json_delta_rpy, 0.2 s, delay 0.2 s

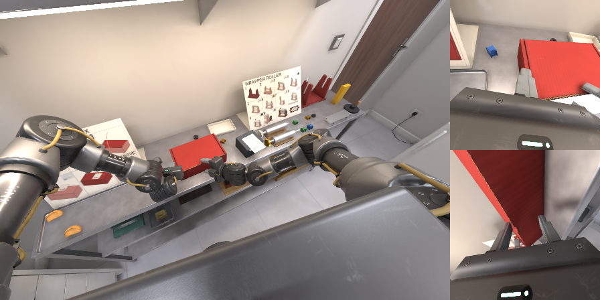R 535 -43 62, 68 55 -49, -53 -10 -84, 56. L 565 105 93, 83 -9 -55, -10 -99 1, 0. Base. Head -17 53. Camera 118 -22 734, 58 -17 -80, -29 -96 0

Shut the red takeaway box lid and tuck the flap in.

{"right": {"position": {"x": -3.1, "y": -1.4, "z": 20.2}, "rotation": {"roll": 0.0, "pitch": -0.2, "yaw": -0.5}, "grip": 0.18}}
